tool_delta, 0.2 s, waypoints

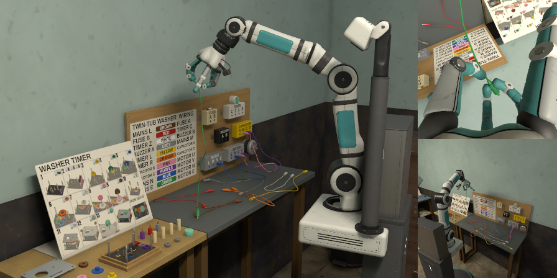R -52 222 1888, -58 80 16, -77 -60 21, 19, tips 0 -17 132, 113 -37 129, 11 14 133, -11 14 133, -112 -36 130. Base. Camera 721, 0 22 97, 100 0 0

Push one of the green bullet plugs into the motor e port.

R500500500500500500485i500500500m487500494r514498493l499500498 B500500500
